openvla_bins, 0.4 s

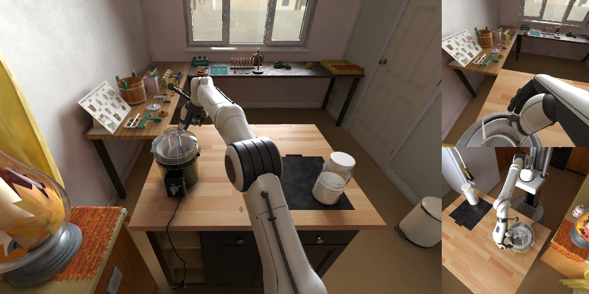R -188 -85 955, -47 75 46, 12 -46 88, 7, tips 21 50 177, 33 75 177, 9 81 178, -14 59 80, -32 59 73. Base. Head 0 38. Camera 1663, 0 -79 -62

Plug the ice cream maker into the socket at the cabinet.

128 126 126 128 128 128 39 128 127 128 128 134 128 128 132 128 128 127 136 129 124 135 128 128 128 128 128
